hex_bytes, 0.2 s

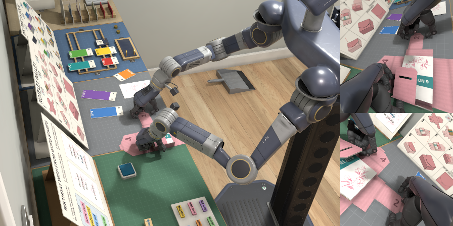R -41 1253 1400, 0 100 0, -90 0 -43, 34, tips 15 13 110, 15 80 111, 6 43 74, -10 40 66, -22 39 59. L 0 1250 1218, 24 97 7, 86 -18 -48, 32, tips 16 -14 108, 16 -80 108, 6 -43 75, -10 -40 66, -21 -39 60. Base. Camera 2055, 3 66 75, 100 -5 0

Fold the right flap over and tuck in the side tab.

802802837800800800A4B800800800800800800800800800800800800800800800800800800800800800A9F800800800800800800800800800800800800800800800800800800
